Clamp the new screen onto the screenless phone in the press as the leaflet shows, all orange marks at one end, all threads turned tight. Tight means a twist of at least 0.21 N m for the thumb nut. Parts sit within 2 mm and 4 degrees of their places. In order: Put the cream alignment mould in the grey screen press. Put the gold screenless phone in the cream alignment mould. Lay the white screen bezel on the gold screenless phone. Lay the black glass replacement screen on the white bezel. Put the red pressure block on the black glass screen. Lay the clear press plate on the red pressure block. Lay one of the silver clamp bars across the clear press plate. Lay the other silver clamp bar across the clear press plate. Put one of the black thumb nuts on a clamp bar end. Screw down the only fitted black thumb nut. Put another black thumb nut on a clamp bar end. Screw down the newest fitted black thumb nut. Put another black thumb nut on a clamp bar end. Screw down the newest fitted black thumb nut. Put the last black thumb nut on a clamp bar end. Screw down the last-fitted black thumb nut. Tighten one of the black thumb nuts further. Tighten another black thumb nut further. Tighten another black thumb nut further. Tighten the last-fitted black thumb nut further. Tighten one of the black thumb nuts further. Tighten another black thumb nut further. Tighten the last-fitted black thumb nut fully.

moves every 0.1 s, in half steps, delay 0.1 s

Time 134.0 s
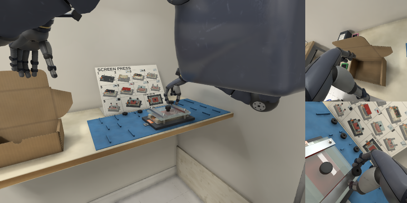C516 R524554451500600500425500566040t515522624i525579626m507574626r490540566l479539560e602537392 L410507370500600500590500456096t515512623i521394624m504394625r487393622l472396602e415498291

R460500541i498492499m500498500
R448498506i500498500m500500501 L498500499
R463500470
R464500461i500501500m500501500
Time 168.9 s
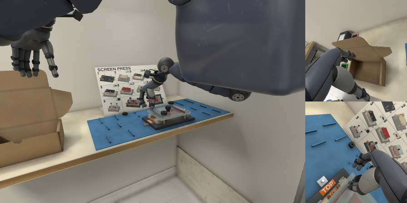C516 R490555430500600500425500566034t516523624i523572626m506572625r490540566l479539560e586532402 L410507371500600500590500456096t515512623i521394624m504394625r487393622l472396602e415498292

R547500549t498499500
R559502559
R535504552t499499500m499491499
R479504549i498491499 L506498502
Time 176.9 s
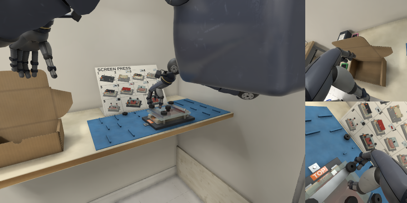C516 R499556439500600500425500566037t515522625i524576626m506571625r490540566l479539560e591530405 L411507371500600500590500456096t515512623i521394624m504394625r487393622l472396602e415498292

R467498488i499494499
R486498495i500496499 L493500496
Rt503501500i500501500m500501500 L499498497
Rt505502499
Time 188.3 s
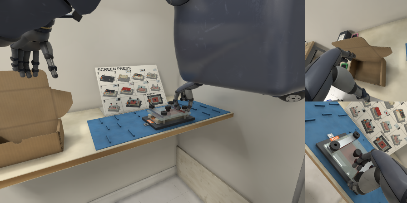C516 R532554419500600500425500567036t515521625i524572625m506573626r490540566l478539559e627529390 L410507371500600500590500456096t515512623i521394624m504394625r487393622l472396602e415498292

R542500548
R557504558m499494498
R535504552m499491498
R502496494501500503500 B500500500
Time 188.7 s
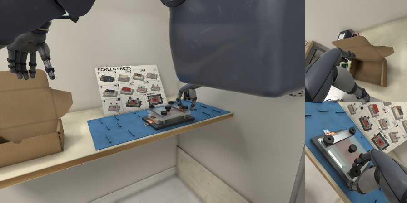C516 R535554425500600500425500566037t515522625i524573626m506574626r490540566l478539559e632525392 L409507370501600500590500456096t515512623i521394624m504394625r487393622l472396602e415498291

Rm500495499
R502500497
Ri500498500m501493498
hold
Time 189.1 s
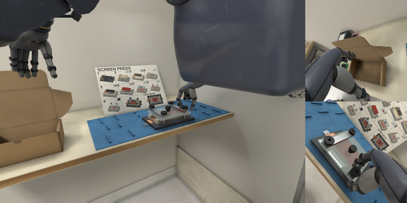C516 R535554424499600500425499566037t515522625i524573626m506574626r490540566l478539559e631526391 L410507370500600500590500456096t515512623i521394624m504394625r487393622l472396602e415498291

R502502501m501493498
R497508508498500499500i500498499m500492497
R495510511
hold
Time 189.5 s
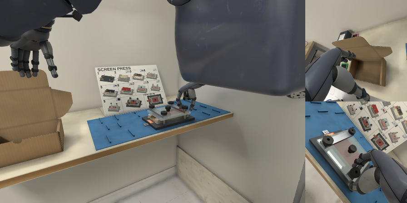C516 R534555426499600499425500566033t515522625i524571625m506569624r490540566l478539559e629526392 L411506371500600500590500456096t515512623i521394624m504394625r487393622l472396602e415498291

R497502501i500501501
Rm500499501
Ri500501500m500501501
R494498498
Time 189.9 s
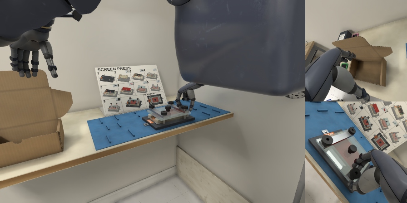C516 R534555426499600499425500566033t515522625i524572626m506568624r490540566l478539559e629526392 L410506370500600500590500456096t515512623i521394624m504394625r487393622l472396602e415498291

R473494494501500498500m500502501
R469492481m500503501
R495496458m500503501
R524498458
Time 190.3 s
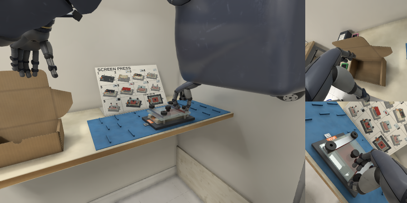C516 R530554421500600500425500566034t515522625i524572625m506571625r490540566l478539559e625529392 L410507371500600500590500456096t515512623i521394624m504394625r487393622l472396602e415498291

R536500500
R541500542
R554502559
R542504552m498490498 L504500505
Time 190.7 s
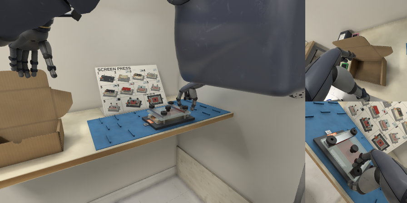C516 R535554423500600500424500565039t515522625i524573625m507578627r490540566l478539559e631525391 L410507370500600500590500456096t515512623i521394624m504394625r487393622l472396602e415498291

R504500501499500502500m499490497 L506496502
Rm499490497
R504500501i499499500m499489497
Ri500499500
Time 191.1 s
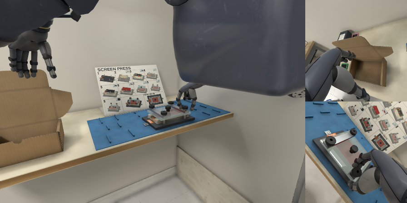C516 R534554423499600499424500565038t515522625i524572625m506576626r490540566l478539559e631526391 L410507370500600500590500456096t515512623i521394624m504394625r487393622l472396602e415498291

Rm500488497
R504502505m500488496
R500506514501502498500m500487496
R499508516m500488496
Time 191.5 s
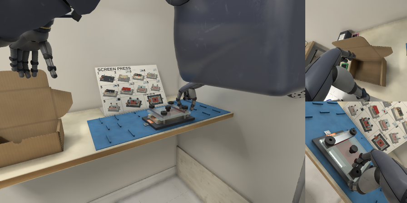C516 R534555425499600500425500566035t515522625i524572625m506571625r490540566l478539559e630526392 L410507370500600500590500456096t515512623i521394624m504394625r487393622l472396602e415498291

R499504509m500491497 L501498498
Rm500494499 L499500497
R500500500m499496499
Rm499498500
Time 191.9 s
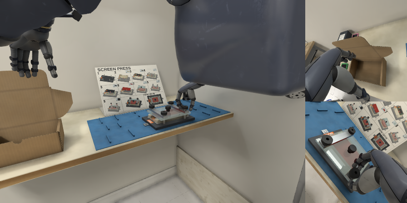C516 R534555426500600500425500566032t515522625i524572625m506566624r490540566l478539559e629526392 L410507370500600500590500456096t515512623i521394624m504394625r487393622l472396602e415498291

R492500497m500499500
R473496494m500500501
R471494478m500502501
R498496453501500498500m500504501
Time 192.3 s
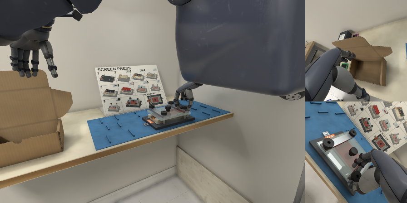C516 R530555424500600500425500566032t515522625i524572625m506567624r490540566l478539559e624529392 L410506370500600500590500456096t515512623i521394624m504394625r487393622l472396602e415498291

R526498462m500505501
R538500509
R543502546
R558504561
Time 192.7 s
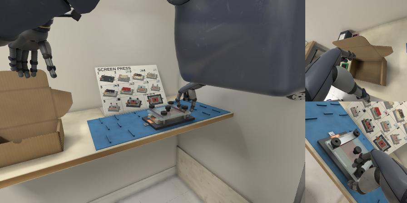C516 R535554423499600500424499565039t515522625i524573625m507580627r490540566l478539559e631525391 L410507370500600500590500456096t515512623i521394624m504394625r487393622l472396602e415498291

R542504555m499490498 L505498506
R503498495499500504500m500492498 L515492503 B500500500
Ri499498500 L514494500
Rm500492498
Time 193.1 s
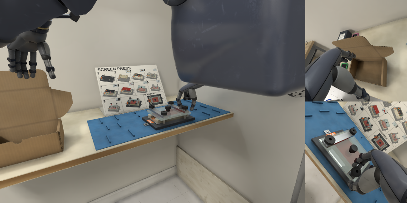C516 R535554424499600500424499565037t515522625i524573625m506575626r490540566l478539559e631525391 L409507370500600500590500456096t515512623i521394624m504394625r487393622l472396602e415498291

R505500496m500492497
Rm500491497
R509500501i499498500
R509500501500500500500m500490497e496510488
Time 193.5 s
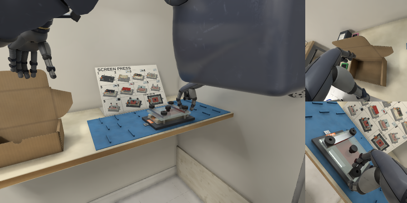C516 R534554424499600500424499566036t515522625i524572626m506574626r490540566l478539559e631525391 L409507370500600500590500456096t515512623i521394624m504394625r487393622l472396602e415498291

Rm500490497e491516482
hold
Rm500490497
Ri499496499m500489497
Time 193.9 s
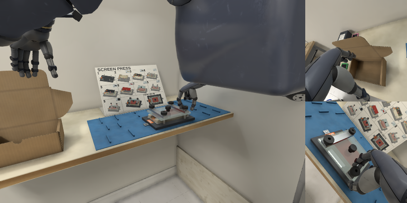C516 R535554424499600500424499566037t515522625i524574626m506574626r490540566l478539559e630528389 L410507370500600500590500456096t515512623i521394624m504394625r487393622l472396602e415498291

Ri500495499
Rm500489496
R500500500i500495499
R494504505
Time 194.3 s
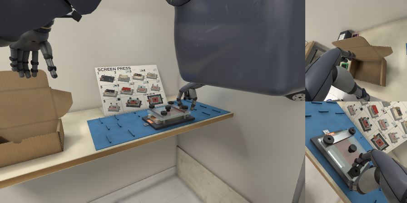C516 R535554425499600500424499566035t515522625i524572625m506572625r490540566l478539559e629528389 L410507370500600500590500456096t515512623i521394624m504394625r487393622l472396602e415498291

R493506507499500497500i499496499
R495504504
Ri500502501m500496499
Rm500498500
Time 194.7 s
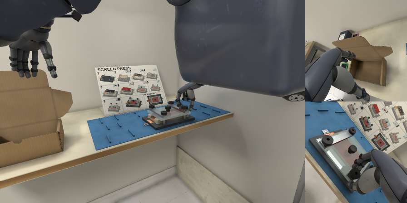C516 R534555426500600500424500566031t515522625i523570625m506566623r490540566l478539559e627528390 L410507370500600500590500456096t515512623i521394624m504394625r487393622l472396602e415498291

Ri500503501m500499500
R494498498i500501500m500500501
R476494493m500501501
R472494481m500502501
R496496456m500504501
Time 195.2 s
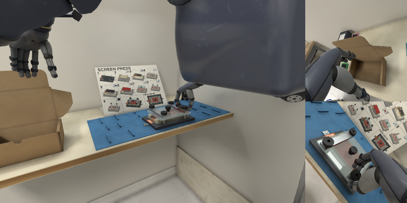C516 R530555425500600500424500566032t515522625i523571626m506567624r490540566l478539559e623531390 L410507370500600500590500456096t515512623i521394624m504394625r487393622l472396602e415498291

R524498458500502500500m500504501
R537500503m500503501
R540500544m500501500
R554504559
